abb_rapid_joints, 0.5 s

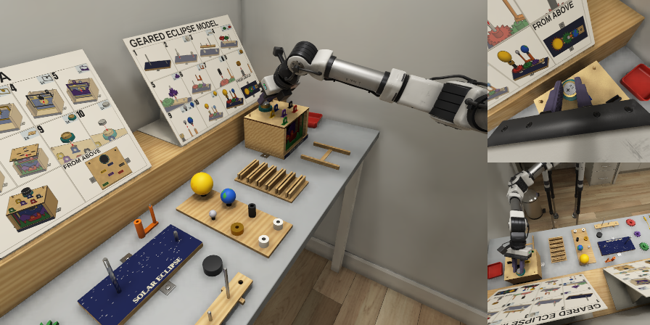R joints 58 73 -75 81 -133 63 34, 952 -230 892, 69 -15 -71, -22 -98 -1, 23. Torso joints 605. Base. Camera 348 462 1260, 60 -58 -55, -71 -70 -4
MoveAbsJ [58.3,72.9,-74.6,81.0,-133.3,63.2,34.1], vmax, fine, tool0;
g_MoveTo 23.4;
Set_torso [605.4];
Set_base [0.0,0.0,0.0];

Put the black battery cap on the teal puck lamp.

MoveAbsJ [58.3,73.0,-74.5,81.2,-133.2,63.5,34.3], vmax, fine, tool0;
g_MoveTo 56.4;
